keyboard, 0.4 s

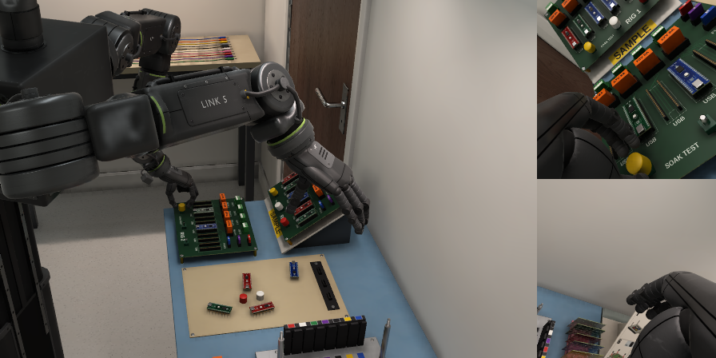R 96 518 727, 0 100 0, 97 0 -24, 81, tips 13 -10 103, 18 89 104, 3 90 105, -11 90 102, -24 88 86. L -202 971 1392, 0 100 0, -97 0 -25, 23, tips 12 -21 104, 20 -57 105, 6 -57 105, -8 -35 54, -18 -34 48. Base. Camera 1020, 2 54 84, 100 -3 0

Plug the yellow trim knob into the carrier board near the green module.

L> d5 r13 w1 ring 0 1 0 little 0 1 1
